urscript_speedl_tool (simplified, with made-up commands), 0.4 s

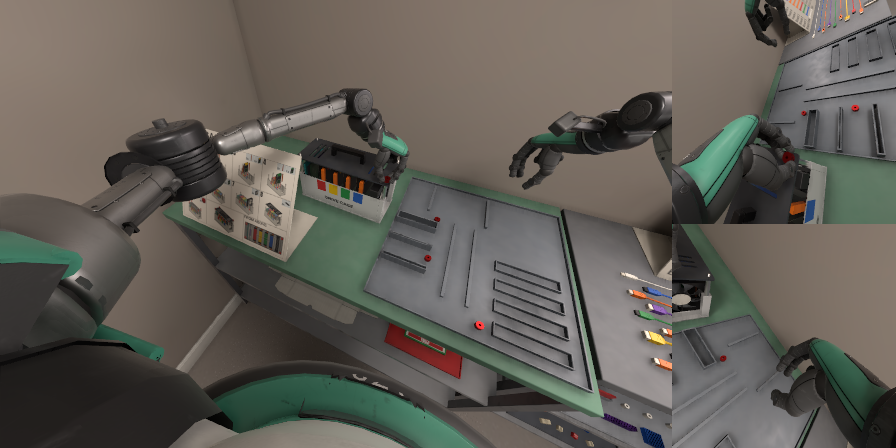R 433 335 418, 1 100 -1, 2 1 100, 28, tips 15 25 124, 24 68 125, 7 68 125, -10 40 66, -21 39 60. L 138 387 489, -1 100 1, -98 -1 -19, 10, tips 16 -32 123, 24 -56 126, 6 -56 124, -9 -40 61, -21 -40 55. Base. Head 17 49. Camera 570, -1 77 64, 100 1 0

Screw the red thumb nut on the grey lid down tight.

right: speedl(in_tool([0.000, 0.000, 0.000, 0.00, 0.00, 0.00]), a=5)
right: rq_move(182)
right: set_thumb([0.000, 0.000, 0.000])
right: set_index([0.000, 0.000, 0.000])
right: set_middle([0.000, 0.000, 0.000])
right: set_ring([0.000, 0.000, 0.000])
right: set_little([0.000, 0.000, 0.000])
left: speedl(in_tool([-0.001, 0.000, 0.000, 0.01, -0.01, 0.87]), a=5)
left: rq_move(255)
left: set_thumb([-0.003, 0.000, 0.001])
left: set_index([0.000, 0.000, 0.000])
left: set_middle([0.000, 0.000, 0.000])
left: set_ring([-0.002, -0.003, -0.005])
left: set_little([-0.001, 0.000, -0.005])
set_base([0.000, 0.000, 0.000])
set_head([0.00, 0.00])
